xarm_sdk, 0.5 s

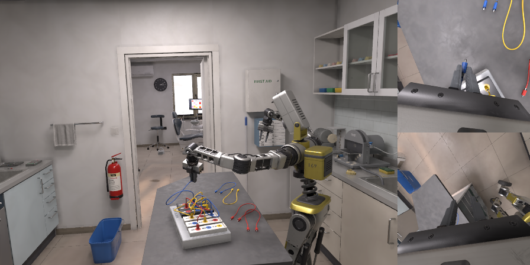R 419 -221 289, 24 0 -97, -88 -42 -22, 32. L 455 508 166, 25 -27 -93, -95 -23 -19, 11. Base. Camera -643 1641 679, 67 -73 -15, -74 -67 -4
right.set_servo_cartesian([418.8, -221.5, 288.6, -167.2, -5.9, -65.6])
right.set_gripper_position(244)
left.set_servo_cartesian([455.1, 507.6, 166.3, -168.3, -18.6, -80.4])
left.set_gripper_position(82)
base.move(0.0, 0.0, 0.0)

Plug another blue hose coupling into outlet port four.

right.set_servo_cartesian([419.0, -221.4, 288.7, -167.2, -5.9, -65.6])
left.set_servo_cartesian([361.9, 584.6, 194.1, -162.6, 6.6, -87.0])
left.set_gripper_position(0)
base.move(-0.1, 0.0, 0.0)
